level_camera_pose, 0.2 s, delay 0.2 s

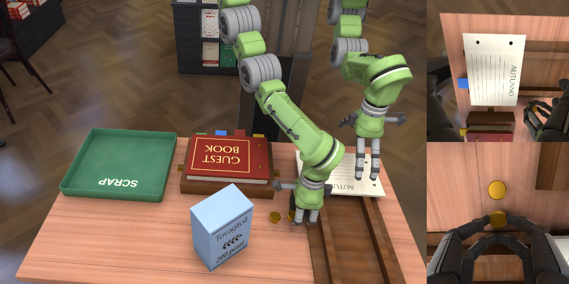R 235 741 476, 0 100 0, 8 0 100, 23, tips 18 -19 146, 18 20 146, -18 4 140, -18 -5 141. L 394 632 611, 0 100 0, -8 0 -100, 126, tips 18 100 127, 18 -102 129, -18 -102 129, -18 102 129. Base. Camera 1609, 0 69 72, 100 0 0
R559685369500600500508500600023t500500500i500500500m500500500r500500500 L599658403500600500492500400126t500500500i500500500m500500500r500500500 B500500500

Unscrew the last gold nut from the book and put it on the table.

R559688369500600500508500600017t500499500 Lt500501499i500499499m500499499r500501499
